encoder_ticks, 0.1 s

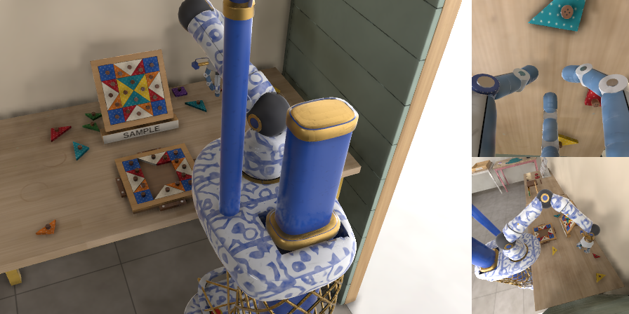R joints -22 60 -47 88 51 57 -14, 575 -69 68, -2 2 -100, 88 -47 -3, 32, tips 0 -24 147, 21 12 146, -21 12 147. Torso joints 577. Base. Camera -840 502 1107, 68 -31 -67, -39 -92 4
1799,2731,1509,3050,2630,2697,1890,32,0,-24,147,21,12,146,-21,12,147,577,0,0,2048

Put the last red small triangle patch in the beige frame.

1893,2807,1510,2870,2626,2763,1951,32,0,-24,147,21,12,146,-21,12,147,578,0,0,2048
